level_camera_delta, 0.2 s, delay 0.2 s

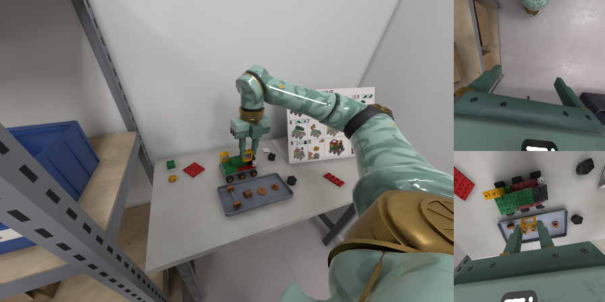R 70 299 404, 1 100 -1, 94 -1 33, 31. L -401 276 -334, 1 100 0, 20 0 -98, 110. Base. Head -42 36. Camera 428, 0 59 81, 100 0 0

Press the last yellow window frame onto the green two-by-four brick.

R438513500500500501490 L500500500500500500500 B500500500 E500500
